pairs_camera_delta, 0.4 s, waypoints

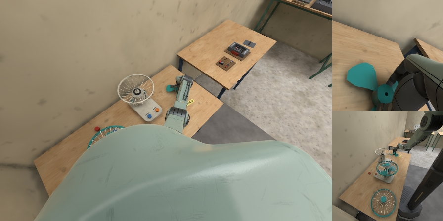R 104 -196 1094, 1 47 88, -11 -88 46, 24, tips 19 26 148, 20 85 150, 8 52 81, -13 49 73. Base. Camera 915, 0 -46 -89

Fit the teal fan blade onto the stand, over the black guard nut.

position x=-1 y=-13 z=-28 grip=-15 thumb thumb_x=+3 thumb_y=+26 thumb_z=-7 index index_x=+4 index_y=-25 index_z=-7 middle middle_x=+0 middle_y=+0 middle_z=-5 ring ring_x=+0 ring_y=+2 ring_z=-4 | base forward=+0 left=+0 turn_left=+0.0
